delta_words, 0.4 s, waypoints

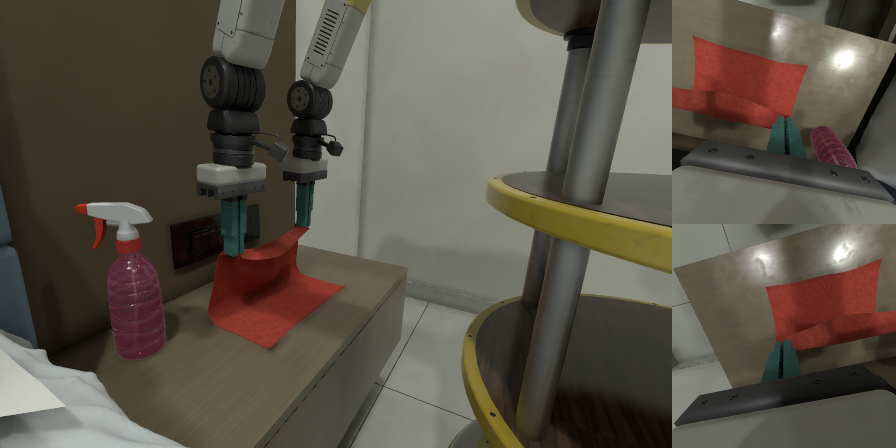R -68 195 747, -4 100 2, -47 0 -89, 3. L -170 196 551, -5 100 2, -47 0 -88, 3. Camera 345, 1 26 97, 100 -4 0

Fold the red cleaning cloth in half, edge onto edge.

R right 46 down 72 near 23 tipnear 1 tipright 3 open 1 L right 45 down 73 near 23 tipnear 1 tipright 2 open 1
